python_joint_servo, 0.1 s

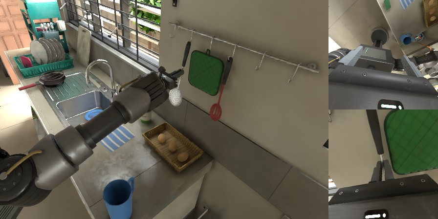R joints 115 44 -145 77 -17 -70 -36, 749 -616 485, 69 -70 17, -71 -70 0, 9. L joints 164 -6 -120 54 26 115 -96, 314 -39 804, 0 0 -100, 0 -100 0, 110. Torso joints 922. Camera -162 -578 916, 80 3 -60, 8 -100 5
right.servo_j([2.006, 0.762, -2.529, 1.340, -0.301, -1.223, -0.630])
right.gripper.move(0.009)
left.servo_j([2.867, -0.102, -2.088, 0.946, 0.454, 2.009, -1.678])
left.gripper.move(0.110)
torso.move(0.922)

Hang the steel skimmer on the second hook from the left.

right.servo_j([1.945, 0.757, -2.575, 1.256, -0.021, -1.237, -0.804])
right.gripper.move(0.006)
left.servo_j([2.868, -0.101, -2.086, 0.947, 0.452, 2.010, -1.677])
